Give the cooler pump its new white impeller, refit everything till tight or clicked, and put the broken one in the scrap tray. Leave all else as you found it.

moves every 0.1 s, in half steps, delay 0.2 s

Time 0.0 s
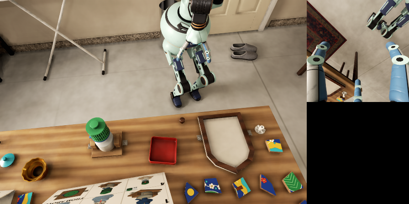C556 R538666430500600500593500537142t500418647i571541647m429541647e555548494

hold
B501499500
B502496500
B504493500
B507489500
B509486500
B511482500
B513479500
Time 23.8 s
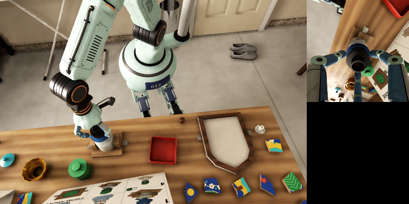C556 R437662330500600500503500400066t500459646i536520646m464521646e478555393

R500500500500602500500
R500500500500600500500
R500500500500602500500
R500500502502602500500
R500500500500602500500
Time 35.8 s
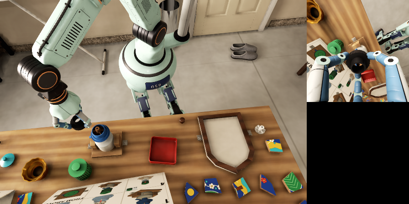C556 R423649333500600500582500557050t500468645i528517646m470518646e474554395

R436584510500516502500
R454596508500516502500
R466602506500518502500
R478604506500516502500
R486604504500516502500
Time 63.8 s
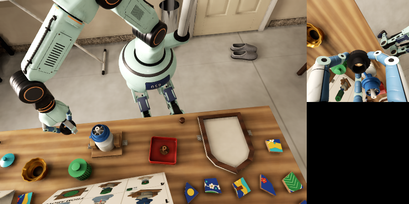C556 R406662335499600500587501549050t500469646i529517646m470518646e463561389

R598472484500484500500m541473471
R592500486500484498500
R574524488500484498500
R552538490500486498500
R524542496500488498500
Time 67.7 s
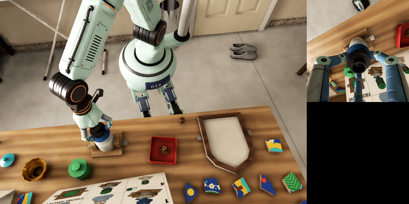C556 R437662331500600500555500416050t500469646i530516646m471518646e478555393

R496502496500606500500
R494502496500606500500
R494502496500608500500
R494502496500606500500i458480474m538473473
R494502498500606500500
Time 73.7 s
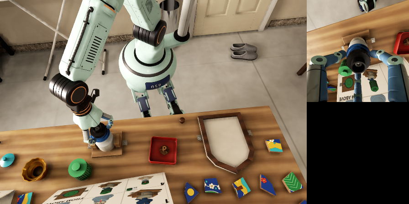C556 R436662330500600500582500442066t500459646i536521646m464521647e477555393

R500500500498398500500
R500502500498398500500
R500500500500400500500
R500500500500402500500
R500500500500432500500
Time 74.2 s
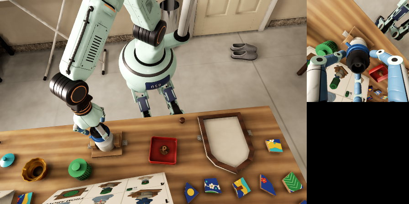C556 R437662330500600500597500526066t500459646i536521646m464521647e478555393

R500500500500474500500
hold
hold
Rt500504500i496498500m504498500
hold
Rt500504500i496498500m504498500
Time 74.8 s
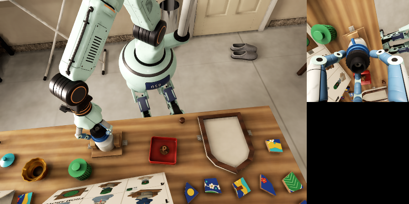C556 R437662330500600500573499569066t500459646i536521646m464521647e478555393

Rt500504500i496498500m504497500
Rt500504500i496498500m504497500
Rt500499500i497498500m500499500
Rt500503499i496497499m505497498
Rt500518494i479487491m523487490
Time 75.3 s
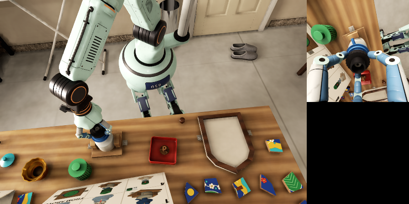C556 R437662330500600500573499569056t500465646i531518646m469518647e478555393

R500500500t500531487i464479479m537479478
Rt500535483i459476472m542476472
R500498500500516500500i460477473
R500498500500556500500m541475472
R500498500500588500500
R500498500500600500500
R500498500500602500500
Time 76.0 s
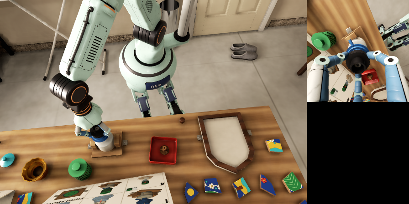C556 R437662330500600500589500545050t500467645i528516646m472518646e478555393

R500498500500602500500
R500498500502602500500
R500498500502602500500
R500498500500602500500i460478473m540473473
R500498500500602500500
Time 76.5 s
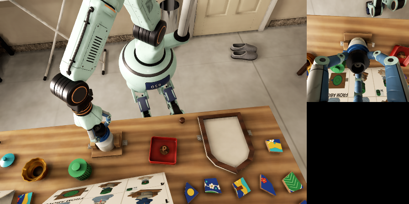C556 R437663330500600500588500452050t500467645i528516646m472518646e478555393

R500498500500602500500
R498498500500602500500
R498498500500600500500
R498498500500602500500
R498498500500602500500
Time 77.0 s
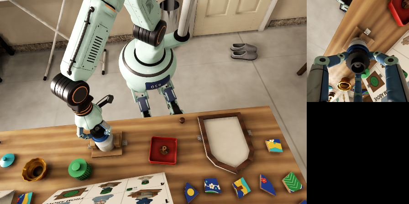C556 R437663330500600500509500400050t500467645i528516646m471517646e478555393

R498498502500604498500
R498498502500602498500
R500498502500602500500
R500498502502604500500
R500498502500602500500
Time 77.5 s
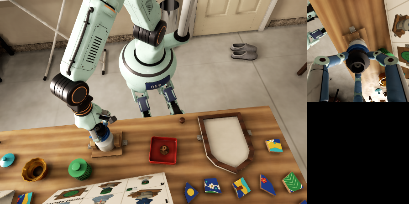C556 R437663330500600500423500436050t500467645i528516646m472517646e478555393

R500498502500602500500i459479473m539473473
R500498502500602498500
R500498502500604498500
R500498502500602500500
R500498502500602500500
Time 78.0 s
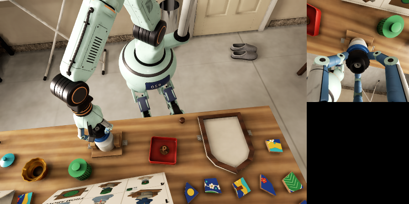C556 R437663330500600500402500519050t500467645i528517646m471517646e478555393

R500498502500602500500
R500498502500602500500
R502498502500602500500
R502498502500604500500
R502498500500602498500
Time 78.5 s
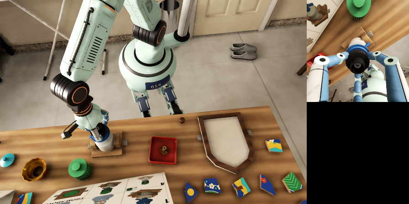C556 R437663330500600500470500595050t500467645i527517645m471516646e478555393

R502498500500586498500
R500498500500546500500
R502498500500514500500
R502498500i461477473
hold
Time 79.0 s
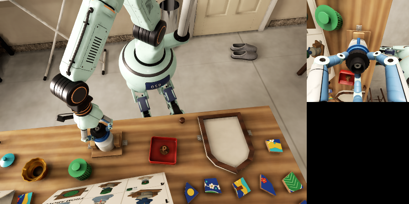C556 R437663330500600500538500593050t500467645i527517645m470516646e477555392

Rt500522492i474485487m527482487
Rt500504499i495497499m505497499
Rt500498500i501501500m499501500
Rt500497500i503502500m497502500
Rt500495500i505503500m496503500
Rt500494500i506503500m496503500
Rt500497500m497502500
Rt500499500
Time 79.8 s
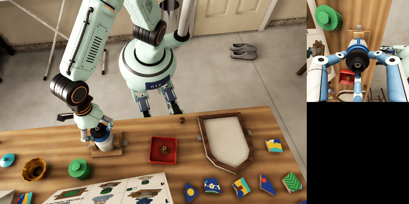C556 R437663330500600500538500592058t500463646i531519646m467519646e478555393

R500500500500484500500t500500501
R500500500500442500500i500500501
R500500500500408502500
R500500500500398502500
R500500500500396500500
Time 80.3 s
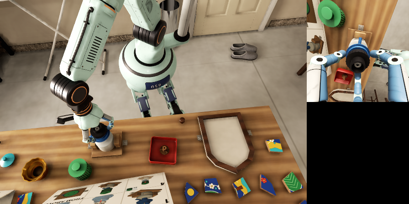C556 R437663330500600500519500598066t500459646i536521646m465520646e478555393

R500500500500398500500
R498500500500398500500
R500500500500396500500
R500500500500412498500
R500500500500452498500
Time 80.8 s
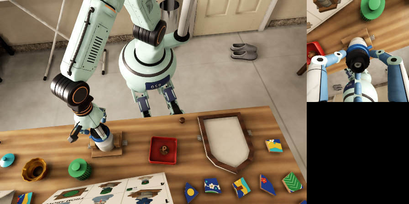C556 R437663330500600500428500570066t500459647i535521647m465520646e478555393

hold
hold
Rt500504500i497498500m503498500
Rt500505500i495497500m504498500
Rt500505500i495497500m504498500
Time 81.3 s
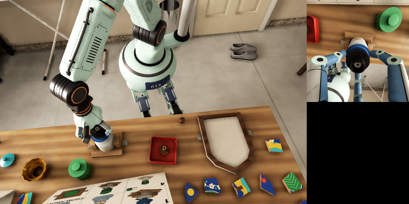C556 R437663330500600500406500535066t500459647i535521647m465520646e477556392

Rt500505500i495497500m504498500
Rt500501500i495497500m504498500
Ri499499500
Rt500506499i494496498m505497499
Rt500521493i476486489m522487491
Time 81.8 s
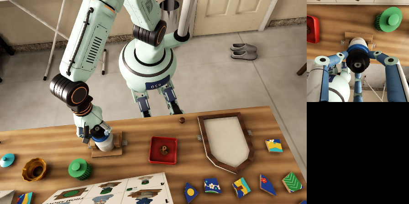C556 R437663330500600500407500536055t500464647i530518647m469518646e477556392

Rt500533486i462478477m536479479
Rt500537481i457475470m541476472
R500500502500502500500i459475471
R500500502500534500500
R500498502500572500500
R500498502500572500500i458476471
R500498502500550500500
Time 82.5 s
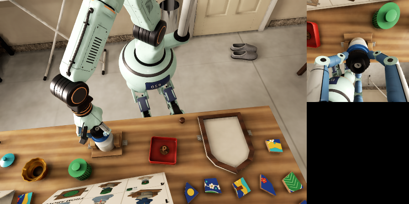C556 R437663330501600500411500545050t500467646i528516646m472518646e477556392

R500498502500538500500
R500498502500534500500m539474473
R500498500500534500500
R500498500500534500500
R500498500500534500500
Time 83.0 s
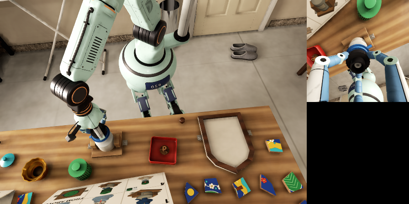C556 R437663330500600500446500584050t500467646i529516646m473518646e478555393

R500498500500534500500i457478471m538472473
R500498500500536500500
R500498500500536500500
R500498500500528500500
R498498500500518500500i455482471m535469473
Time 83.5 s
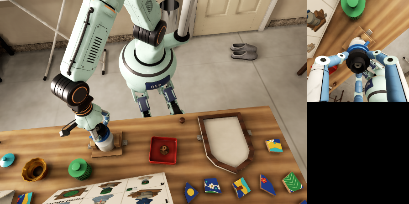C556 R437663330500600500472500596050t500467646i529515646m473519646e478555393

R498498500500514500500
R500500500500496500500i453485471m533466473
hold
Ri453485470m533465472
hold
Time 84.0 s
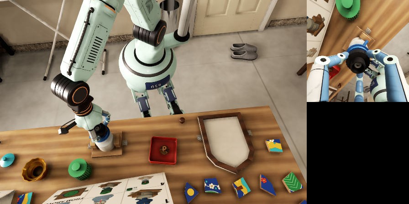C556 R437663330500600500481500598050t500467646i530513646m474521646e478555393

hold
Rt500521492i470489487m524481487
R500498500t500502500i497499500m502498500
R500496500t500498500i501501500m499501500
R500494500t500496500i503502500m497501500
R500480500t500494500i505505500m494501500
R500462498t500494500i504506500m492500500
R494450492t500497500i502505499m494499500
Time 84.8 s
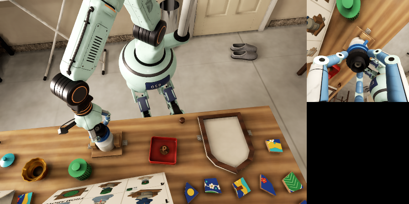C556 R437662330500600500481500598057t500463646i534515647m472523646e478555393

R482444478i500502500
R466454458i499501500m499499500
R452472440
R442494428
R438518422m500499500
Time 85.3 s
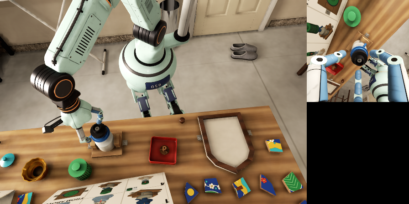C556 R432649324500600500482500598066t500459646i536520647m465521646e477555393

R442546428
R448568438
R464580454
R478582470
R490570486
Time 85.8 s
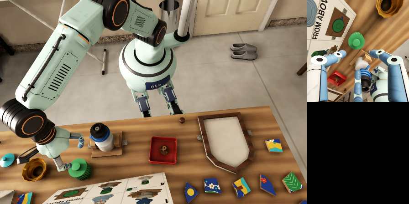C556 R416659305501600501482500598066t500459646i536521647m465521646e463571376

R496550496
R500526498
hold
hold
hold
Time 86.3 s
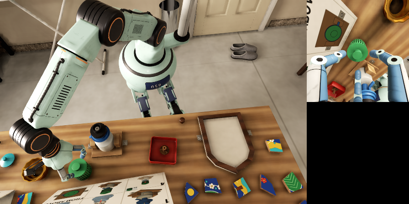C556 R414673302500600500482500598066t500459646i536521647m465521646e459579370

R502518500t500504500i496498500m504498500
R504538500
R504542500t500504500i496497500m504498500
R502534500t500500501i499499500m500499500
R500520500t500509498i488493497m511493497
Rt500503500i498499500m502499500
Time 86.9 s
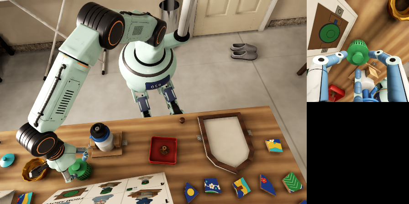C556 R415678302500600500482500598059t500463646i533519647m468519646e459581368

Rt500513497i485491495m515492496
Rt500498501i504502501m497502502
Rt500502501i498499501m501499501
Rt500501501i500500502m500499502
Ri498499501m503498501
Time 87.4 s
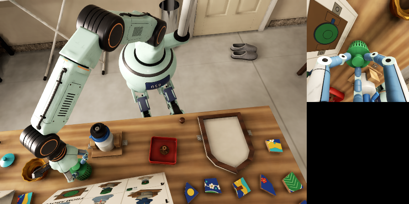C556 R415682302500600500482500598036t500472645i522512644m478513644e458582368

Rt500504500i497498500m504498500
Rt500504500i496498500m504498500
Rt500504500m504498500
Rt500504500i496498500m504498500
Rt500504500i496498500m504498500
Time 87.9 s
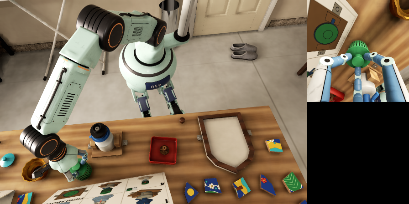C556 R415682302500600500482500598033t500475646i521512646m479512646e458582368

Rt500502500i499499500m504497500
Rt500503499i496497498m505497498
Rt500510496i486492493m514492493
Rt500517492i479488488m520488487
R500498500t500513494i483491491m516491491
R500484500
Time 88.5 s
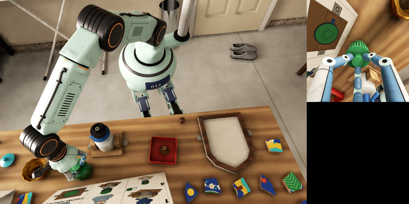C556 R415682302500600500482500598025t500478646i518510646m483510647e458582368

R500464500
R500440502
R502422504
R506410508
R510404512
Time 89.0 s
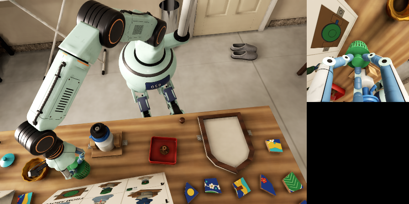C556 R415674302500600500482500598024t500479646i518510646m484509646e459579370

R514402518t500514493i482490490m517490490
R520402524t500516492i479488488m520488488
R526410534t500518491i477487486m522487486
R534418544
R542434554
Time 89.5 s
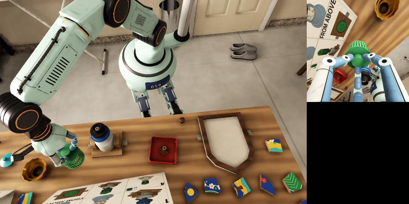C556 R418651306500600499482501598024t500479646i518510646m484509646e465568378

R548452564
R552478566
R550502564
R540522552
R530536538
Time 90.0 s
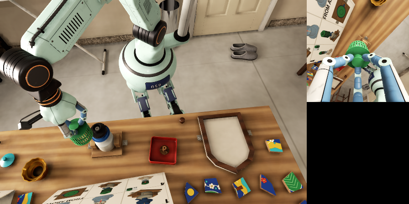C556 R429633320500600499482501598023t500480646i517510646m484509646e477555394

R516540518
R504536506
R500522500
hold
R500500500
